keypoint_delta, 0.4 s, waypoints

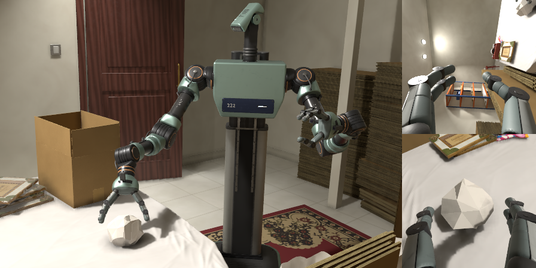R -238 609 1296, 7 69 -72, -100 2 -7, 126, tips 0 -75 146, 12 74 147, -12 74 146. L 321 289 1272, -84 -2 -53, -1 100 -1, 50, tips 0 34 146, 12 -33 146, -12 -33 147. Camera 679, 1 24 97, 100 -3 0

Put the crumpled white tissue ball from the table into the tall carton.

R503520480472501498524499503t500516500i500481500m500481500 L500499500500505501500496501t500500500i500500500m500500500
